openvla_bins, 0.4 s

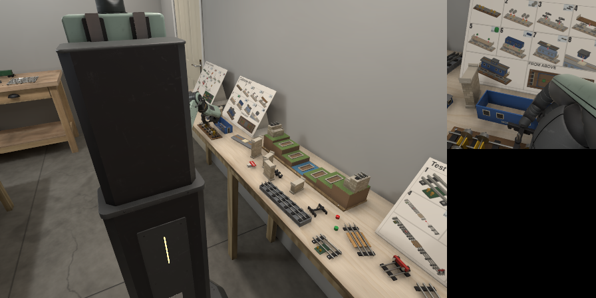R -81 -172 1535, -17 53 83, 94 -18 30, 30, tips 19 22 149, 19 88 150, 8 54 75, -13 51 67. Base. Camera 692, -1 -87 -50

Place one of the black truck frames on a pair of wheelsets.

105 105 175 127 113 119 34 128 128 128 128 128 128 128 128 128 128 128 128 128 128 128
